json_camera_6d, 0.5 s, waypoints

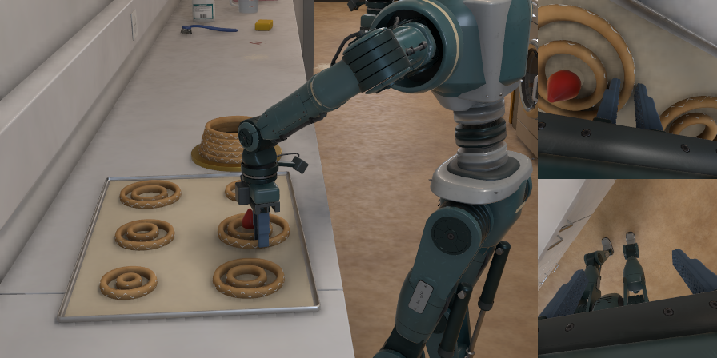R 273 -296 2001, 1 93 37, 57 -31 76, 110. L -14 111 1521, 2 93 37, 25 35 -90, 20. Base. Camera 689, -1 -93 -37
{"right": {"position": [0.273, -0.296, 2.001], "rotation": [-0.824, -0.198, 0.531, 0.567, -0.312, 0.763], "gripper": 0.110}, "left": {"position": [-0.014, 0.111, 1.521], "rotation": [0.968, -0.106, 0.225, 0.249, 0.350, -0.903], "gripper": 0.020}, "base": [0.000, 0.000, 0.000]}

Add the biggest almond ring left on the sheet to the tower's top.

{"right": {"position": [0.272, -0.297, 2.001], "rotation": [-0.824, -0.199, 0.531, 0.567, -0.313, 0.762], "gripper": 0.110}, "left": {"position": [-0.014, 0.117, 1.523], "rotation": [0.968, -0.106, 0.227, 0.250, 0.350, -0.903], "gripper": 0.020}, "base": [0.000, 0.000, 0.000]}
